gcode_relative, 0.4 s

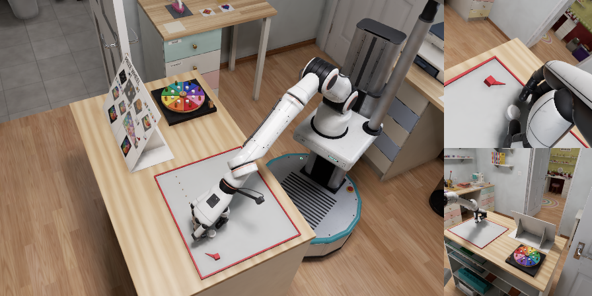R 834 -37 24, 3 -1 -100, 99 -17 4, 25, tips 23 34 155, 24 98 157, 9 62 105, -14 57 93, -30 55 85. Base. Camera 1360 394 1267, -52 -40 -75, -65 75 5

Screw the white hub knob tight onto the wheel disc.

G91 G1 X-0.7 Y0.1 Z-16.3 A0.0 B0.0 C0.0 S15.9
M100 (thumb) 0.7 4.5 0.2
M100 (index) 0.9 -5.4 0.2
